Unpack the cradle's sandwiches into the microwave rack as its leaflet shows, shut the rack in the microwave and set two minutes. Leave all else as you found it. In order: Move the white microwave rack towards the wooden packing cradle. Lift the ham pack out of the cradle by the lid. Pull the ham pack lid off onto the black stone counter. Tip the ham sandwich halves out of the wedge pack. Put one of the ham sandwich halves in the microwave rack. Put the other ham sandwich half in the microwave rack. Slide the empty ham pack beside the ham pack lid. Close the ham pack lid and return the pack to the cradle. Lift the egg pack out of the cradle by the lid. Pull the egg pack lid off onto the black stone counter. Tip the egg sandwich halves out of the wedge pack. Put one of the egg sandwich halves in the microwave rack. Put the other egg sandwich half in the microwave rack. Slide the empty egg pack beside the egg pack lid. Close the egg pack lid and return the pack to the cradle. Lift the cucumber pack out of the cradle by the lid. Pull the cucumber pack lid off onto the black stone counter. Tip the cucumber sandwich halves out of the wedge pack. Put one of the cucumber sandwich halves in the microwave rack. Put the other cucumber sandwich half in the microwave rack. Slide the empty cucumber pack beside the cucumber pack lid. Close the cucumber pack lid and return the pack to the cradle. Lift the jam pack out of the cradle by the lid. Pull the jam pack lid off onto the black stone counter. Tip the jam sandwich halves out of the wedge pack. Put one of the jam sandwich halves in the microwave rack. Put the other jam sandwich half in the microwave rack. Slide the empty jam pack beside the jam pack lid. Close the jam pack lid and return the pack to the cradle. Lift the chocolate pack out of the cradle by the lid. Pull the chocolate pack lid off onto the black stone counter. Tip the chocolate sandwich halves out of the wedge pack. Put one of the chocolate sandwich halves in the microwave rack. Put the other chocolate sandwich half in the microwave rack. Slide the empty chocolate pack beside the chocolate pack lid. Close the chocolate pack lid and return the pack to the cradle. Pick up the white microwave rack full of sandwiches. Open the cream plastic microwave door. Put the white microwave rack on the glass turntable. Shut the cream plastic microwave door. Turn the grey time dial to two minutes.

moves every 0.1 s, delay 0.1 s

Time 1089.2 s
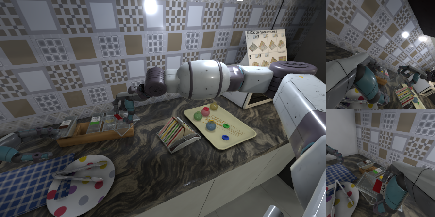C535 R452594373468592478429492570027t524526634i526589635m509556579e605544356 L402592329588531536538500407082t522494653i530391655m505391655e378628183 E466535

R464490519506482497500
R461490517507482497500
R458495514507482497500
R456499512507482497500e447498513
R454502511507482497500
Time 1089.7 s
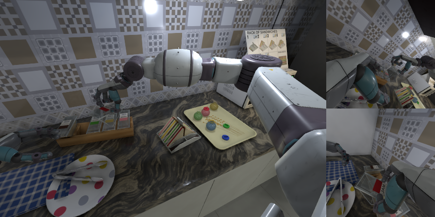C535 R433590381481596480410491542027t524526634i526589635m509556579e583541364 L402591328588531536538500407082t522494653i530391655m505391655e379628183 E466535

R452503510507483497500
R451505509507483496500
R451503509507482497500
R451503509507482497500e436503499
R451504509508482497500e434502495
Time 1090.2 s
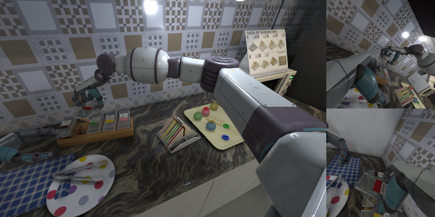C535 R409592387492599486401494510027t524526634i526589635m509556579e552543368 L402592329588531536538500407082t522494653i530391655m505391655e379628183 E466535

R451503509508482497500e432502491
R457504507507485497500e440503488
R468504505505489498500e453502489
R480501504504493499500
R490500503502496499500
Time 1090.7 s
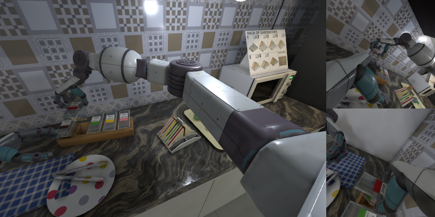C535 R388594391500600495401499483027t524526634i526589635m509556579e521545364 L402592329588531536538500407082t522494653i530391655m505391655e379628183 E466535

R496500501502498500500
hold
hold
hold
R500510501
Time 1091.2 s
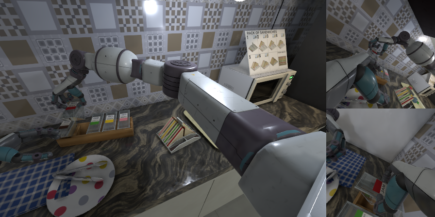C535 R386594391500600497402500480027t524526634i526589635m509556579e516545363 L402592329588531536538500407082t522494653i530391655m505391655e379628183 E466535

R501520501
R501532501499501500500
R501534501e501515500
R501533500
R500526500
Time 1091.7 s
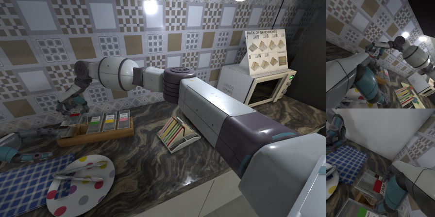C535 R386607392500600496402500481027t524526634i526589635m509556579e516551362 L402592329588531536538500407082t522494653i530391655m505391655e379628183 E466535

R500525499
R500526500
R500524500
R500519500
R500512500
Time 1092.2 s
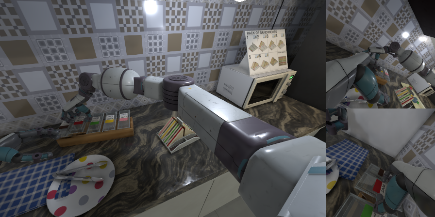C535 R386619392500600496402499481027t524526634i526589635m509556579e516558362 L402592329588531536538500407082t522494653i530391655m505391655e379628183 E466535

R500510500 L500500500
R500505500
hold
hold
R500503500t501516495i502484494
Rt500506499i500494499
